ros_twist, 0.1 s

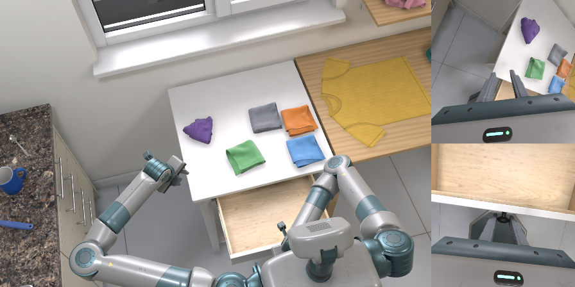R 281 -1 705, 20 0 -98, 0 -100 0, 34. L 583 321 961, 34 -24 -91, 50 -77 40, 40. Base. Camera -280 254 2536, 52 -5 -85, -22 -97 -8

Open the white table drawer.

right_twist: {linear: {x: -0.061, y: 0.000, z: 0.000}, angular: {x: 0.00, y: 0.19, z: 0.00}}
right_gripper: {position: 0.024}
left_twist: {linear: {x: 0.000, y: 0.000, z: 0.000}, angular: {x: 0.00, y: 0.00, z: 0.00}}
left_gripper: {position: 0.040}
cmd_vel: {linear: {x: 0.000, y: 0.000}, angular: {z: 0.00}}
